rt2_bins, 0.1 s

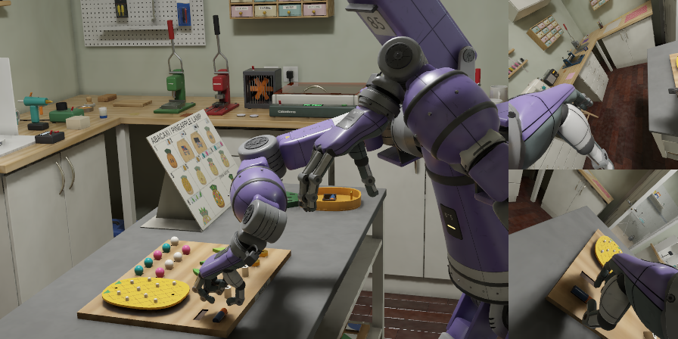R 509 -130 899, -10 -12 -99, 76 -65 0, 14, tips 17 27 106, 17 67 108, 6 43 75, -10 40 66. L 427 234 1220, 0 0 -100, -100 0 0, 96, tips 15 12 123, 21 -106 124, 4 -106 125, -13 -107 122. Base. Camera 954 1235 1569, -35 -90 -26, -93 37 -4

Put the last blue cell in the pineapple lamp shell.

0 130 128 122 129 128 128 220 128 128 128 128 128 128 128 128 128 128 128 128 128 128 128 128 128 128 0 128 128 128 128 128 128 128 128 128 128 128 128 128 128 128
